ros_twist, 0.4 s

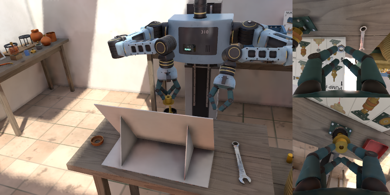R 453 -69 984, 1 0 -100, 36 -93 0, 25, tips 19 -20 131, 19 21 131, -19 6 127, -19 -6 127. L 471 146 957, 55 -13 -82, 11 99 -8, 14, tips 19 15 131, 19 -16 132, -19 -12 130, -19 12 130. Base. Camera 1336 197 1503, -80 -34 -50, -34 94 -9

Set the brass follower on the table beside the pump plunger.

right_twist: {linear: {x: -0.092, y: -0.087, z: -0.032}, angular: {x: 0.01, y: 0.01, z: -0.61}}
right_gripper: {position: 0.010}
right_thumb: {thumb_x: 0.000, thumb_y: -0.005, thumb_z: 0.001}
right_index: {index_x: 0.000, index_y: 0.011, index_z: 0.005}
right_middle: {middle_x: 0.000, middle_y: 0.008, middle_z: 0.003}
right_ring: {ring_x: 0.000, ring_y: -0.007, ring_z: 0.003}
left_twist: {linear: {x: 0.000, y: 0.000, z: 0.000}, angular: {x: 0.00, y: 0.00, z: 0.00}}
left_gripper: {position: 0.000}
left_thumb: {thumb_x: 0.000, thumb_y: -0.002, thumb_z: -0.001}
left_index: {index_x: 0.000, index_y: 0.006, index_z: -0.001}
left_middle: {middle_x: 0.000, middle_y: 0.004, middle_z: -0.002}
left_ring: {ring_x: 0.000, ring_y: -0.004, ring_z: -0.002}
cmd_vel: {linear: {x: 0.000, y: 0.000}, angular: {z: 0.000}}
